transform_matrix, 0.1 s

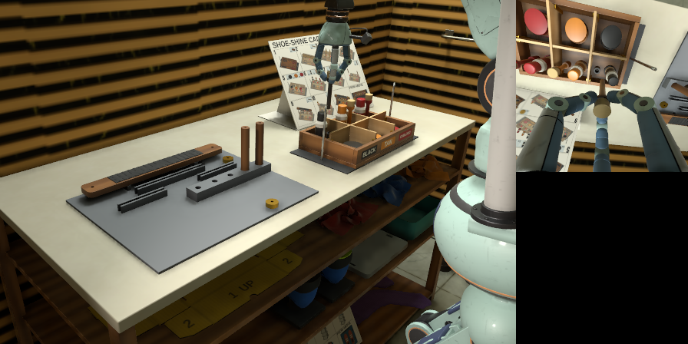R 493 -119 213, 0 1 -100, 33 94 1, 19, tips 0 -17 146, 15 8 146, -16 9 147. Base. Camera -284 945 527, 64 -64 -43, -70 -71 2
matrix: -0.945 0.327 0.002 0.493 0.327 0.945 0.013 -0.119 0.002 0.013 -1.000 0.213; gripper: 0.019; thumb: 0.000 -0.017 0.146; index: 0.015 0.008 0.146; middle: -0.016 0.009 0.147
base: 0.000 0.000 0.000

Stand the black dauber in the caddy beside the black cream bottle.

matrix: -0.945 0.328 0.005 0.492 0.328 0.945 0.007 -0.130 -0.002 0.008 -1.000 0.176; gripper: 0.004; thumb: 0.000 -0.008 0.143; index: 0.004 0.002 0.140; middle: -0.004 0.002 0.141
